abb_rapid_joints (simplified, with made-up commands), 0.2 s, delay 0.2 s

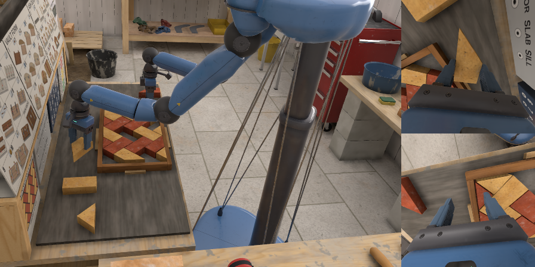R joints -11 26 75 0 -101 -24, 581 -121 88, 0 0 -100, -57 82 0, 69. L joints 14 31 69 -2 -97 -106, 610 356 105, 4 4 -100, 100 -3 4, 56. Torso joints 716. Base. Camera -216 1310 971, 29 -79 -54, -91 -40 10
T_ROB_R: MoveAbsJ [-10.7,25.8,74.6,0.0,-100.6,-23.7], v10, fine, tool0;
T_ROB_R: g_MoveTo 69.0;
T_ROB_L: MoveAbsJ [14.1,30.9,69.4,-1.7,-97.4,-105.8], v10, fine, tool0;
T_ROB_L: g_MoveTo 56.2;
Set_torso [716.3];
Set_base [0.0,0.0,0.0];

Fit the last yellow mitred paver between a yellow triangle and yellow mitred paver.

T_ROB_R: MoveAbsJ [-1.6,31.0,66.1,-0.1,-97.1,-32.6], v300, fine, tool0;
T_ROB_L: MoveAbsJ [9.9,14.2,96.2,-3.0,-109.2,-66.8], v600, fine, tool0;
T_ROB_L: g_MoveTo 38.1;
